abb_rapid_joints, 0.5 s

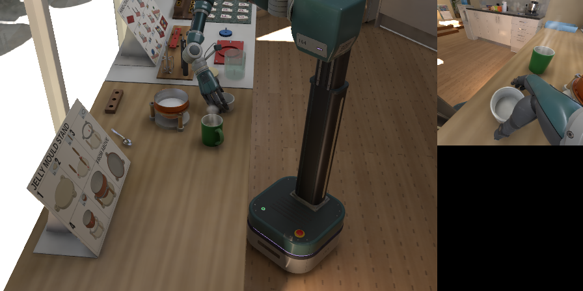R joints 88 88 -129 113 136 -42 -56, 287 -242 41, -41 33 -85, 62 78 0, 96, tips 15 -15 122, 22 109 123, 4 110 123, -13 110 120, -28 107 100. Torso joints 762. Base. Camera 1513 922 1168, -56 -54 -63, -70 71 2
MoveAbsJ [87.6,88.3,-128.6,112.8,135.6,-41.9,-55.9], vmax, fine, tool0;
g_MoveTo 96.0;
Set_thumb [14.6,-15.3,121.8];
Set_index [21.5,108.7,122.7];
Set_middle [3.9,109.6,123.5];
Set_ring [-12.5,109.5,119.9];
Set_little [-27.9,107.1,100.4];
Set_torso [761.7];
Set_base [0.0,0.0,0.0];

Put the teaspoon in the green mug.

MoveAbsJ [90.7,93.0,-123.1,116.0,130.9,-48.9,-47.9], vmax, fine, tool0;
Set_thumb [14.7,-15.3,121.9];
Set_middle [4.0,109.8,123.3];
Set_ring [-12.4,109.7,119.9];
Set_little [-28.8,108.6,99.8];
Set_base [-0.1,-0.1,0.0];
